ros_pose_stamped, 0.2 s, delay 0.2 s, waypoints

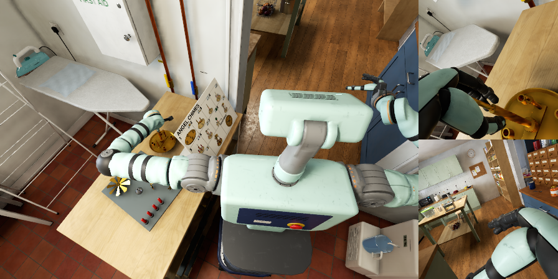R 435 -323 1302, 71 60 -37, 65 -76 3, 81, tips 13 -10 103, 18 89 104, 3 90 105. L 380 551 1000, 0 -1 -100, -70 -71 1, 17, tips 13 -24 104, 20 -55 105, 5 -54 105. Base. Camera -234 143 1871, 54 11 -83, 11 -99 -6
right_pose: {position: {x: 0.4351, y: -0.3229, z: 1.3019}, orientation: {x: -0.773, y: -0.295, z: -0.531, w: 0.183}}
right_gripper: {position: 0.0806}
right_thumb: {thumb_x: 0.0126, thumb_y: -0.0103, thumb_z: 0.1033}
right_index: {index_x: 0.0178, index_y: 0.0890, index_z: 0.1043}
right_middle: {middle_x: 0.0034, middle_y: 0.0896, middle_z: 0.1053}
left_pose: {position: {x: 0.3799, y: 0.5513, z: 1.0002}, orientation: {x: 0.926, y: -0.378, z: 0.001, w: 0.004}}
left_gripper: {position: 0.0175}
left_thumb: {thumb_x: 0.0130, thumb_y: -0.0243, thumb_z: 0.1040}
left_index: {index_x: 0.0204, index_y: -0.0545, index_z: 0.1053}
left_middle: {middle_x: 0.0049, middle_y: -0.0541, middle_z: 0.1048}
base: {forward: 0.0000, left: 0.0000, turn_left: 0.000}

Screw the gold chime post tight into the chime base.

right_pose: {position: {x: 0.4361, y: -0.3234, z: 1.3014}, orientation: {x: -0.773, y: -0.295, z: -0.531, w: 0.183}}
left_pose: {position: {x: 0.3805, y: 0.5511, z: 1.0005}, orientation: {x: 0.999, y: 0.033, z: -0.002, w: 0.000}}
left_gripper: {position: 0.0184}
left_thumb: {thumb_x: 0.0128, thumb_y: -0.0236, thumb_z: 0.1041}
left_index: {index_x: 0.0204, index_y: -0.0548, index_z: 0.1053}
left_middle: {middle_x: 0.0049, middle_y: -0.0541, middle_z: 0.1049}
